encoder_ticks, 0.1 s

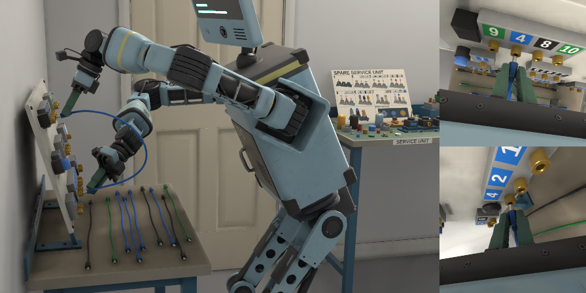R joints 113 18 -108 95 -149 33 -33, 598 69 137, 59 58 -56, -22 -55 -80, 13. L joints 142 20 -101 73 -88 78 -127, 659 114 381, 49 -1 -87, -1 -100 0, 13. Torso joints 422. Base. Camera 611 1815 674, -22 -95 -23, -97 22 1
3334,2256,817,3128,353,2426,1669,13,3663,2278,904,2881,1041,2936,598,13,422,0,0,2048

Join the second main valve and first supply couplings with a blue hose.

3334,2245,811,3093,365,2409,1656,0,3649,2261,902,2839,1033,2923,575,0,422,0,0,2048
